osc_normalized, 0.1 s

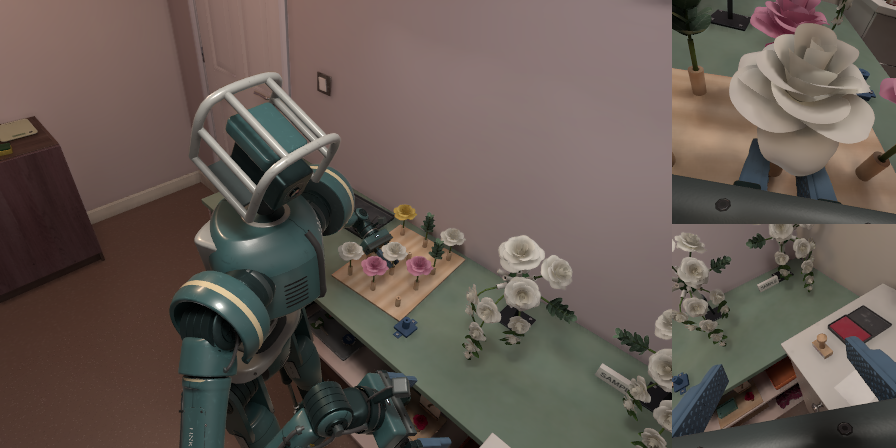R 439 -176 412, 63 59 -51, 68 -73 0, 110. L 182 539 61, 81 -42 -41, -45 -89 0, 20. Base. Camera 451 -627 1147, -31 73 -61, 92 40 2

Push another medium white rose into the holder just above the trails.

[0.000, 0.000, 0.000, 0.000, 0.000, 0.000, -1.00, 0.000, 0.000, 0.000, 0.000, 0.000, 0.000, 0.96, 0.000, 0.000, 0.000]
